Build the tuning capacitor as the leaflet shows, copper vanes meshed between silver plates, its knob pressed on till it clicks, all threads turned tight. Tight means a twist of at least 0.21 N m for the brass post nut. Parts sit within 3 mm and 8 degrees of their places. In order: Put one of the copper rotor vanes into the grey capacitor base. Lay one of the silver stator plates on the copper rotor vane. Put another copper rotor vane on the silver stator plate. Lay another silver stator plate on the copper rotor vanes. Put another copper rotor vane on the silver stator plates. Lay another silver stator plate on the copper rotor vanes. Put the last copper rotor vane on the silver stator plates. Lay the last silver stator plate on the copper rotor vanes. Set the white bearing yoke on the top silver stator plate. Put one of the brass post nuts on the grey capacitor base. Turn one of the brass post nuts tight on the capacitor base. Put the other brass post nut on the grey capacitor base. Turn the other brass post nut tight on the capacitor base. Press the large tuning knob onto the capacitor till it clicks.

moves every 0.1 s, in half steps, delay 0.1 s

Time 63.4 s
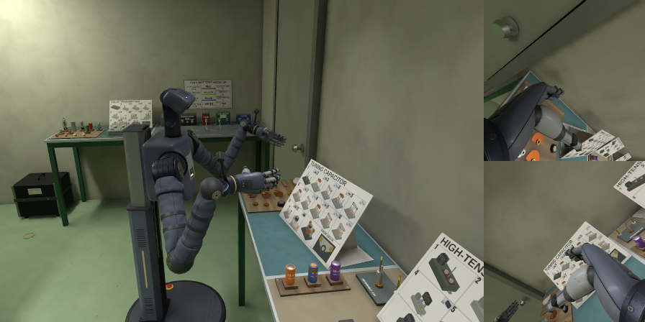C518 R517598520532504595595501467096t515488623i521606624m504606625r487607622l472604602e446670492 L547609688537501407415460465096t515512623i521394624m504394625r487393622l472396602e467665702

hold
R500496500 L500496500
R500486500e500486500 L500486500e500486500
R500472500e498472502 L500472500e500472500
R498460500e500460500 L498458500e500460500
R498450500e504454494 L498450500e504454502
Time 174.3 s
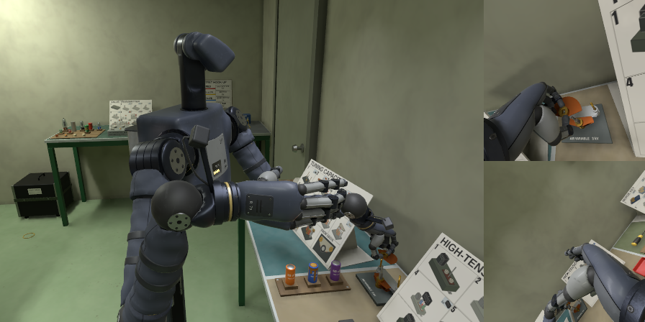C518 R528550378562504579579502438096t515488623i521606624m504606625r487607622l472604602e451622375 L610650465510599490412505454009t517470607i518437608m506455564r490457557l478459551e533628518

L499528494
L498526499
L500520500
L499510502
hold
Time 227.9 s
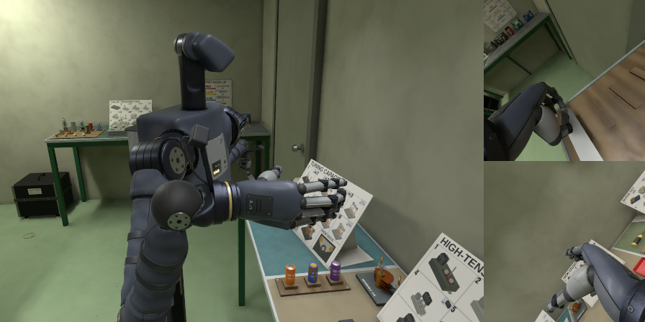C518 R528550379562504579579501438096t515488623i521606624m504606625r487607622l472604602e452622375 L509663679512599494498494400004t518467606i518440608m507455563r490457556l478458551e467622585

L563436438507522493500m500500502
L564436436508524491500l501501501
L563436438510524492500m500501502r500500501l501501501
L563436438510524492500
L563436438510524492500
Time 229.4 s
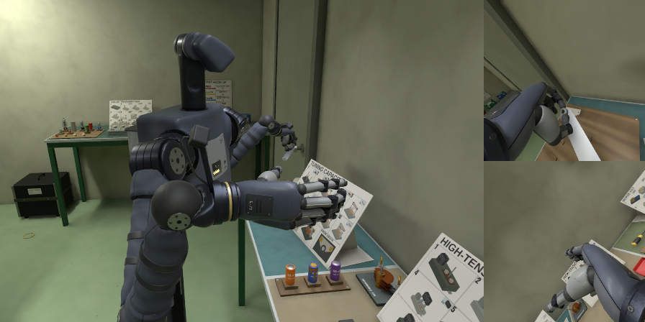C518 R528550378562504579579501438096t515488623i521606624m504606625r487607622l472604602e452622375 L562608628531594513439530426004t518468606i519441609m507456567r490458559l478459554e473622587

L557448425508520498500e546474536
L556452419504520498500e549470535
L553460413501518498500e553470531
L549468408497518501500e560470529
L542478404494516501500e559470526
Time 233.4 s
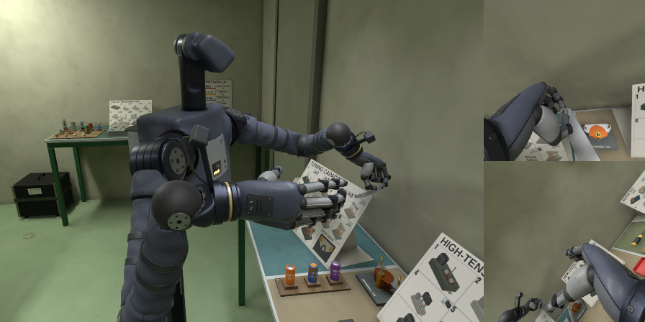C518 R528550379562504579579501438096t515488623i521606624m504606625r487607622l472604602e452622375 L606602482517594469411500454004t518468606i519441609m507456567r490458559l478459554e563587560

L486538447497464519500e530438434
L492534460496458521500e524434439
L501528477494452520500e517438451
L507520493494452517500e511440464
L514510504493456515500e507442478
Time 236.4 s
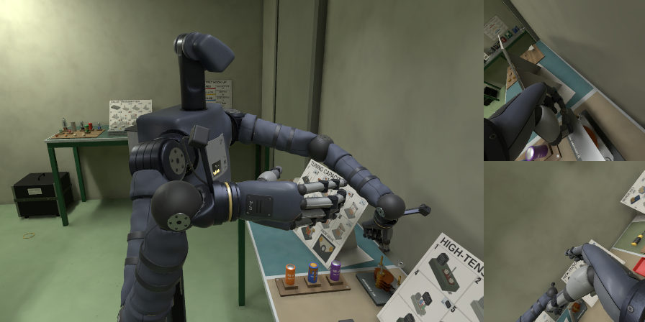C518 R528550378562504579579501438096t515488623i521606624m504606625r487607622l472604602e452622375 L613649477510599496495496400004t519468606i519441609m507456567r490458559l478459554e568577519

L503526499503500495500
L502536497
L501536498502500497500
L500528500
L500520500
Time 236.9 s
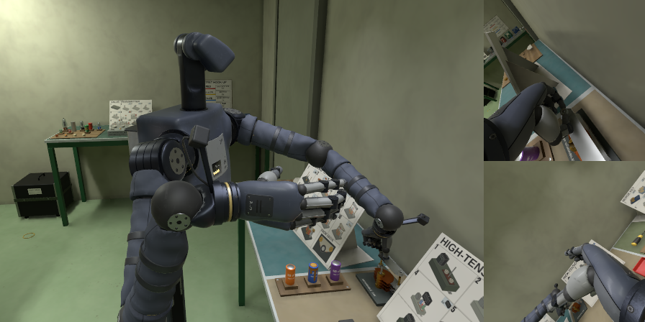C518 R528550378562504579579502438096t515488623i521606624m504606625r487607622l472604602e452622375 L613657477513599498495499400004t519468606i519441609m507456567r490458559l478459554e566581516

L500510500
hold
hold
hold
L499504502
L501508503
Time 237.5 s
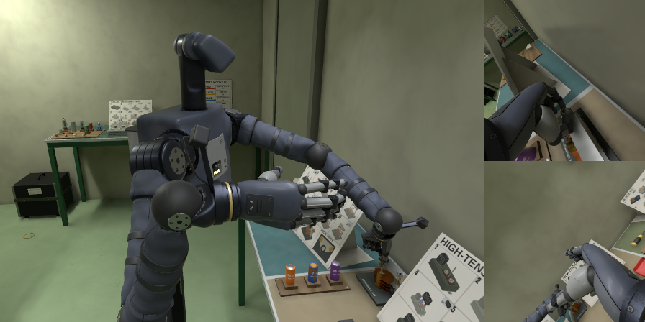C518 R528550378562504579579502438096t515488623i521606624m504606625r487607622l472604602e452622375 L613659477513599498495499400004t519467606i519441608m507456567r490458559l478459554e566583515

L502514501
L500516500
L498512499
hold
hold
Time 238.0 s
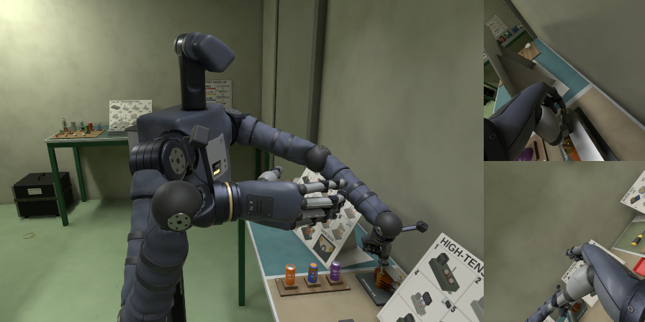C518 R528550378562504579579502438096t515488623i521606624m504606625r487607622l472604602e452622375 L614662477513599498495499400004t519467606i519441608m507456567r490458559l478459554e565585514

hold
L497508501499500502500
L497518501499498502500t499499499i500503499
L497518501i500501500
L497512501500498500500t500501500i500499500
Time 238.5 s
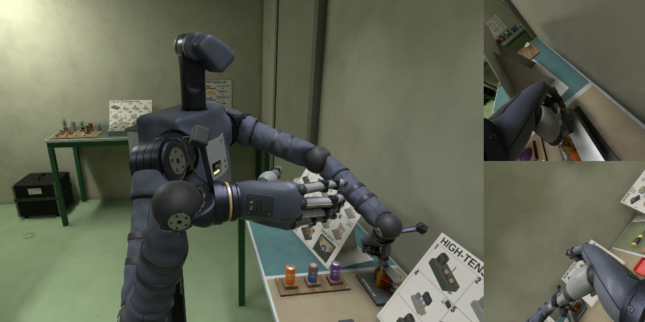C518 R528550378562504579579502438096t515488623i521606624m504606625r487607622l472604602e452622375 L614664477512599498496498400004t519467606i519441609m507456567r490458559l478459554e564586513

Lt500502500i500498500
Lt500504501i500497499
Lt500505501i500496500
Lt498508502i499493499m500500503r500501503l500501502
Lt498508502m500500505r500501505l501502503
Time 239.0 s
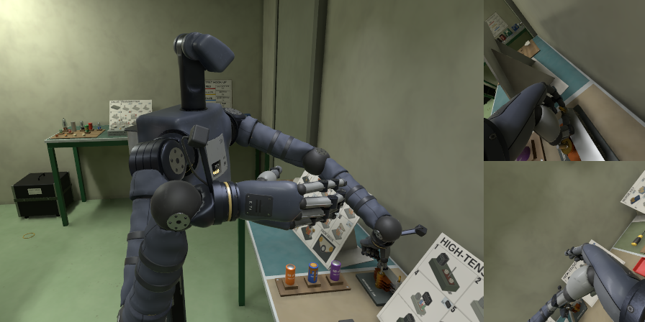C518 R527550378562504579579501438096t515488623i521606624m504606625r487607622l472604602e452622375 L613666477512599498496498400008t519470606i518438608m507456567r490458559l478459554e564587513

Lt497507501m500500505
Lm500500504r500501503l501501502
L499500497t497504500r500500502l500500502
L499494497i500501500r500500502
L500486500t499501500
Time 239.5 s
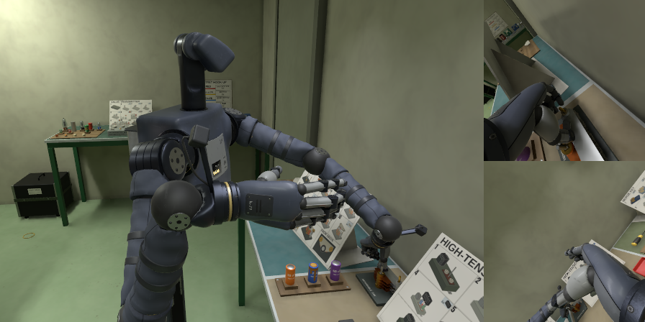C518 R528550379562504579579501438096t515488623i521606624m504606625r487607622l472604602e452622375 L613665477512599498497498400019t516478606i517431608m507456574r490460565l479462558e564587513

L502476501t501498500l500500501e508478510
L502468501t501496500
L501460503t501496500
L498458499499504502500t501497500
L494464494498512506500
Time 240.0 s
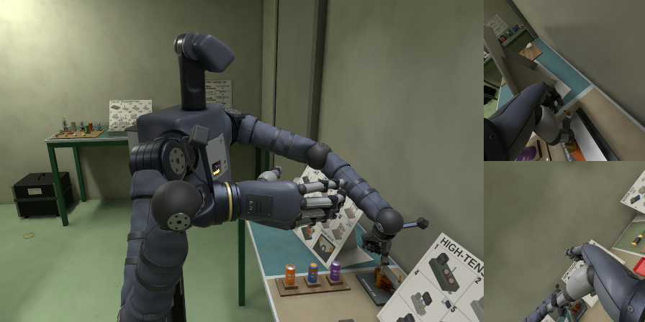C518 R528550378562504579579501438096t515488623i521606624m504606625r487607622l472604602e452622375 L613660477512599498496498400017t516476606i517432608m507456574r490459566l478461559e566582515

L492468490498520511500
L490464486496528514500
L490456486491530514500
L488444490488530511500
L490430494484530506500e514456556
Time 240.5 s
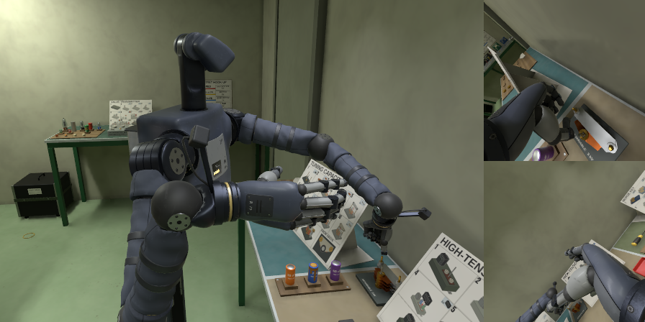C518 R528550378562504579579502438096t515488623i521606624m504606625r487607622l472604602e452622375 L611649475503600494480494402015t517474606i517432608m507456574r490459566l478461559e569576521

L490418496479528503500e514450561
L489410498476526501500e509448567
L488402500475522498500
L490398501475518494500
L493398503474516493500
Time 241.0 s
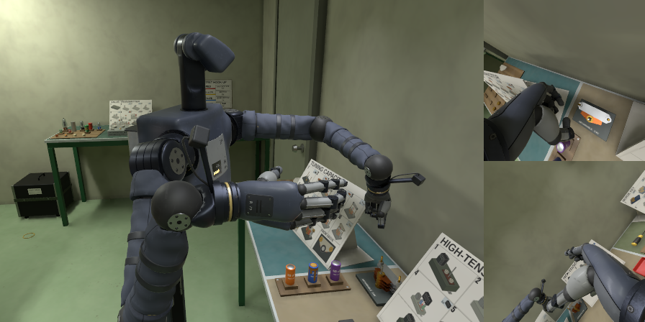C518 R528550379562504579579501438096t515488623i521606624m504606625r487607622l472604602e452622375 L608625472496596474454475415015t517474606i517432608m507456574r490459566l478461559e571563538

L492400505473516490500
L492404505473514490500e489462559
L493408503475512491500
L493418503479512492500
L494438501485510493500
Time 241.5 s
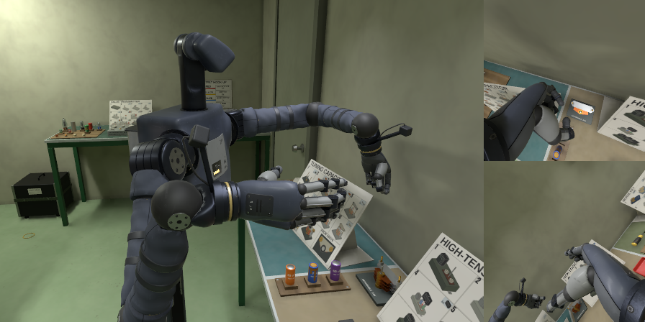C518 R528550379562504579579501438096t515488623i521606624m504606625r487607622l472604602e452622375 L606598472499587451440461430015t517474606i517432608m507456574r490459566l478461559e569553555

L497470501
L502492501
hold
L501500498498500499500
hold
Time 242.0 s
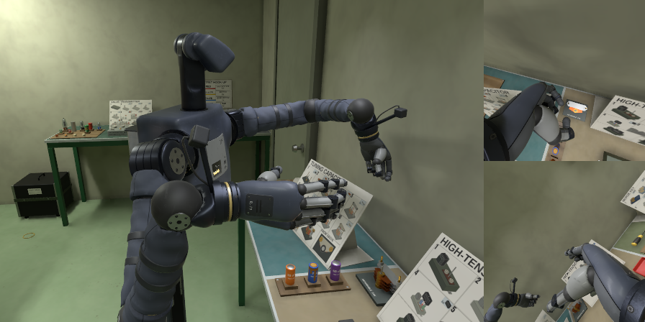C518 R528550378562504579579502438096t515488623i521606624m504606625r487607622l472604602e452622375 L605590473500584446436458436015t517474606i517432608m507456574r490459566l478461559e568552559

L499500502
Li500499501
Lt501503506i499494508m499500507
Lt501515515i501481516m498492528
Lt500528517i503470515m499465546
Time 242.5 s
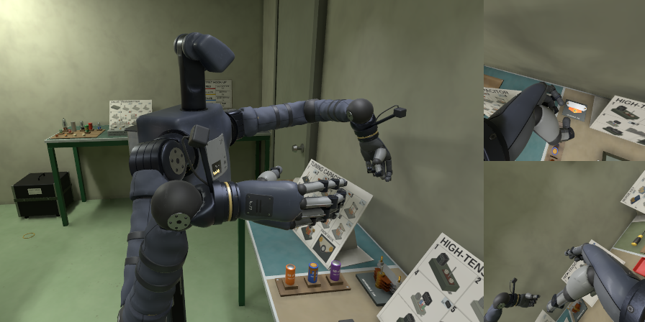C518 R528550379562504579579501438096t515488623i521606624m504606625r487607622l472604602e452622375 L605590473500584445436458436016t517475608i517430611m506457576r490459566l478461559e568552559

Lt500532510i506474508m500450541
Lt498521502i505487501m502454520
Lt497511498i504493498m502472503
Li502496499m501484500
Lm500491500
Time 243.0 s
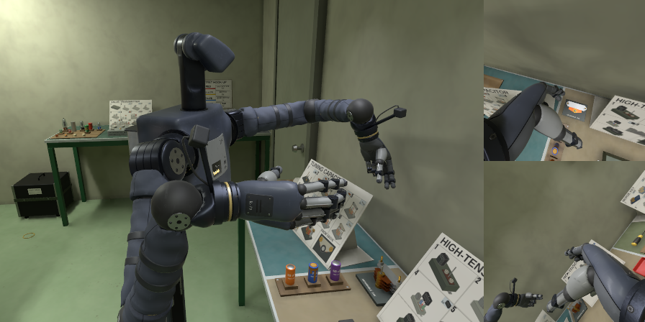C518 R528550378562504579579501438096t515488623i521606624m504606625r487607622l472604602e452622375 L605590473500584445436458436095t516510624i523397625m506403625r490459566l478461559e568552559

hold
hold
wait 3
B500500498
B500500492
B500500482
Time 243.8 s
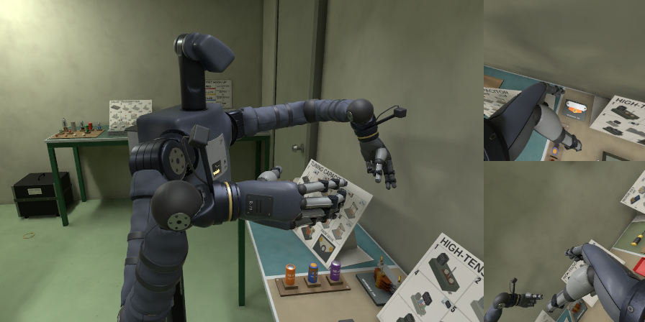C518 R527550378562504579579501438096t515488623i521606624m504606625r487607622l472604602e452622375 L605590472500584445435458436096t515512623i524394624m506394625r490459566l478461559e568552559

B500500470
R498500496 L499500495 B500500460
B500500450
R496500498 B500500442
B500500435
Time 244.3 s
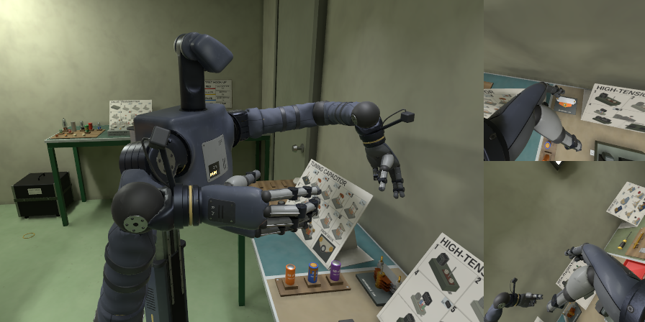C518 R514550370571504571571501429096t515488623i521606624m504606625r487607622l472604602e438622376 L602590454493584446428458444096t515512623i524394624m506394625r490459566l478461559e575552544

R497500501 L498498499 B500500430
B500500426
R498500499 B500500423
L498500500 B500500421
B500500420
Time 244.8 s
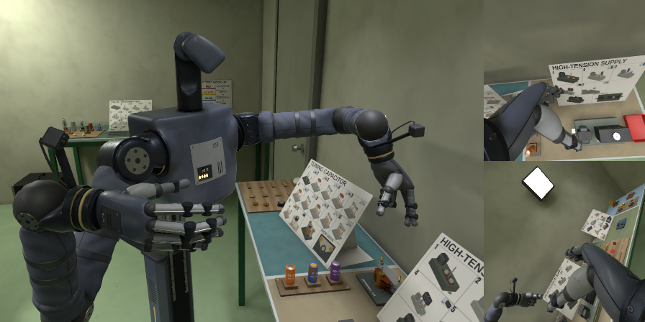C518 R480550359587504549549502413096t515488623i521606624m504606625r487607622l472604602e409622384 L588590415479584449416458465096t515512623i524394624m506394625r490459566l478461559e586552510

B500500422
B500500426
B500500431
B500500436
L502500502 B500500443
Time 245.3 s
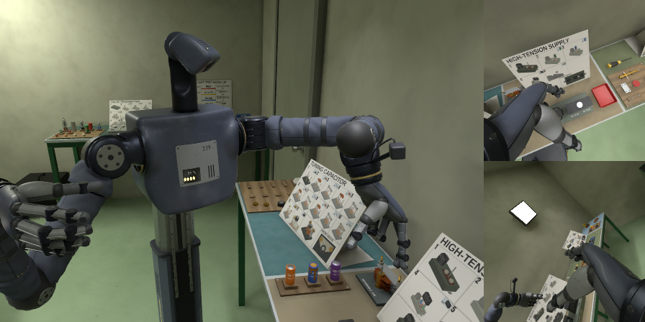C518 R442550356597504523523502403096t515488623i521606624m504606625r487607622l472604602e381622401 L561590380466584457410458491096t515512623i524394624m506394625r490459566l478461559e587552471

B500500452
B500500462
L503500503 B500500472
R504500501 B500500482
R506500500 L505500503
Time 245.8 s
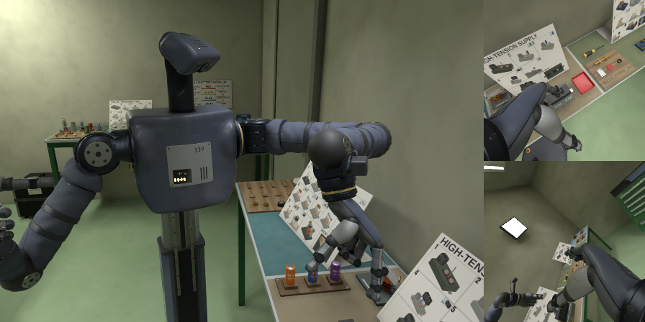C518 R420550360600504506506502400096t515488623i521606624m504606625r487607622l472604602e367622415 L542590364459584464409458506096t515512623i524394624m506394625r490459566l478461559e582552449

B492500504
B479500514
B464499522
L496490516 B452499529
R495492518 B445498532
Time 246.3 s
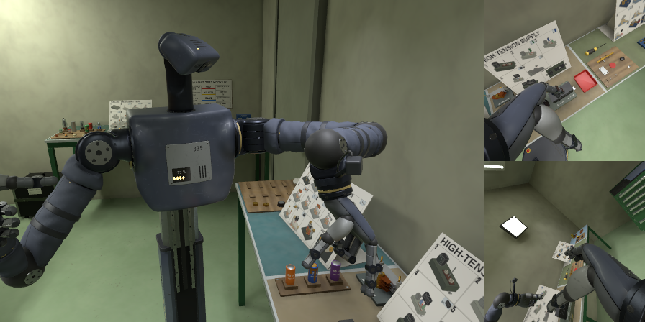C518 R421551365600504508508502400096t515488623i521606624m504606625r487607622l472604602e366622421 L542591372460584464409458504096t515512623i524394624m506394625r490459566l478461559e580552460

R497494511 L497494511 B442498533
B444498532
B451499527
B462499522
B475500514
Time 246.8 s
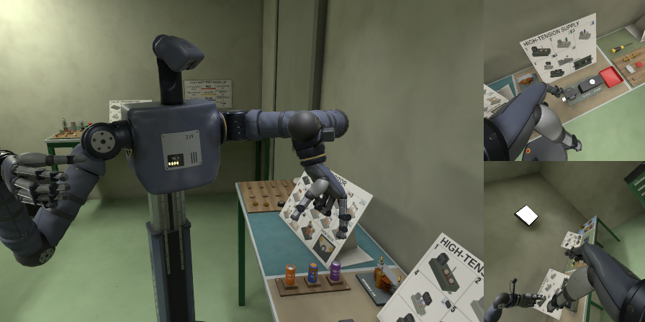C518 R422549392598504520520501402096t515488623i521606624m504606625r487607622l472604602e362622437 L542589413465584458409458493096t515512623i524394624m506394625r490459566l478461559e570552502

R501504494 L501502492 B489500507
R503504492 B500500507
B506500517
L506504495 B508500530
R506498501 B510500542
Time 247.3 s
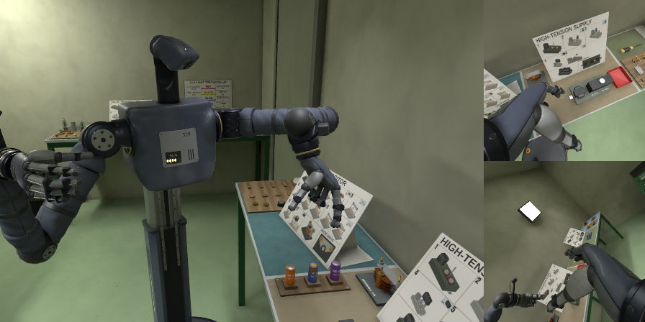C518 R425550395597504524524502403096t515488623i521606624m504606625r487607622l472604602e363622439 L544589421467584457410458489096t515512623i524394624m506394625r490459566l478461559e568552513

R505496508 L505498508 B513500553
B515501562
R504502498 L504502500 B517501569
B518501573
B519501575
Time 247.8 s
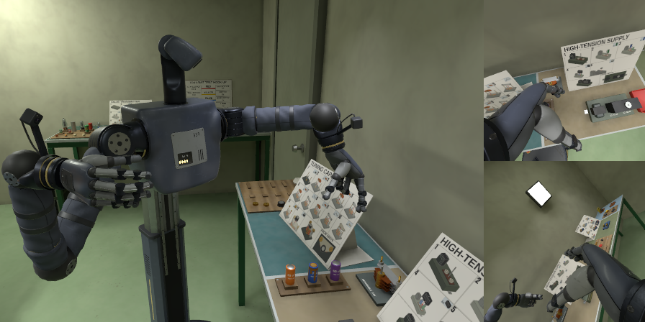C518 R457550391590504544544501410096t515488623i521606624m504606625r487607622l472604602e387622420 L568589441476584451414458471096t515512623i524394624m506394625r490459566l478461559e573552535

L499500504500498500500 B519501577
B519501576
B518501573
B516501568
B515501561
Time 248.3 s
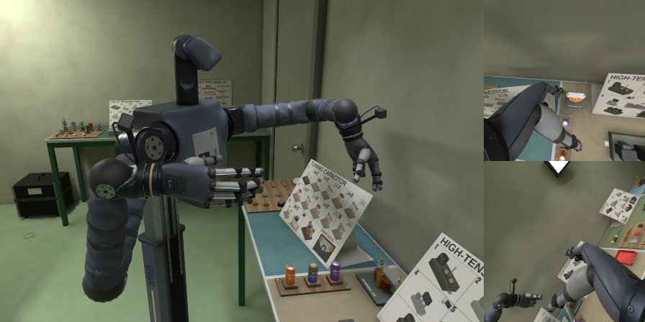C518 R497550394576504565565501424096t515488623i521606624m504606625r487607622l472604602e426622404 L592590471490584446425458449096t515512623i524394624m506394625r490459566l478461559e571552566

L498498499 B513501551
B510501540
L497498498 B507501529
R494498499 L495498497 B504500516
L496498495500502500500
